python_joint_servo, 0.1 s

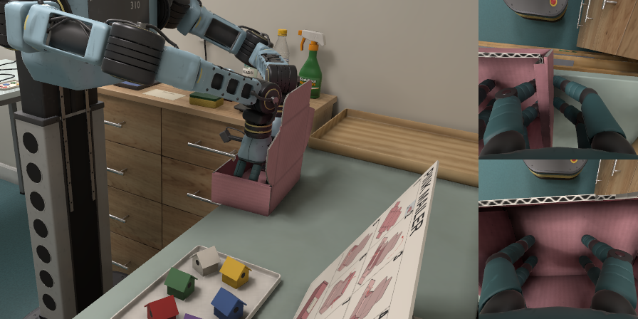R joints 86 3 -110 75 92 -69 -21, 460 36 817, 0 0 -100, -5 100 0, 67, tips 18 -42 131, 19 42 131, -19 42 131, -19 -42 131. L joints 53 47 -68 106 64 -90 -30, 438 185 822, 0 0 -100, -10 100 0, 3, tips 19 -2 129, 19 -22 129, -19 -22 129, -19 -3 129. Torso joints 682. Base. Camera 903 -867 1313, -44 81 -39, 87 49 5
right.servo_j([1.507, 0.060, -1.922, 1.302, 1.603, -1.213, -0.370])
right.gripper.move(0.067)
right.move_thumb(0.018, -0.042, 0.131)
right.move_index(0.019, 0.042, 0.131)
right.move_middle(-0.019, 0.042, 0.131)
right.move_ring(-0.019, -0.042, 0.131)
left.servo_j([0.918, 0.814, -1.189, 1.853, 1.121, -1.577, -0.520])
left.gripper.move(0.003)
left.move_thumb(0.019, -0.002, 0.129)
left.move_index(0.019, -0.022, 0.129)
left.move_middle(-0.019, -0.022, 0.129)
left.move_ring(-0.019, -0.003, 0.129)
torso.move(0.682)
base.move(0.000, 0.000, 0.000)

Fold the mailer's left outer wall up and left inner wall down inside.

right.servo_j([1.489, 0.047, -1.943, 1.285, 1.583, -1.198, -0.367])
right.gripper.move(0.053)
right.move_thumb(0.018, -0.039, 0.132)
right.move_index(0.019, 0.038, 0.132)
right.move_middle(-0.019, 0.039, 0.131)
right.move_ring(-0.019, -0.044, 0.131)
left.servo_j([0.920, 0.804, -1.191, 1.842, 1.119, -1.577, -0.520])
left.gripper.move(0.000)
left.move_thumb(0.019, -0.007, 0.126)
left.move_index(0.019, -0.015, 0.127)
left.move_middle(-0.019, -0.016, 0.127)
left.move_ring(-0.019, -0.009, 0.125)
torso.move(0.681)
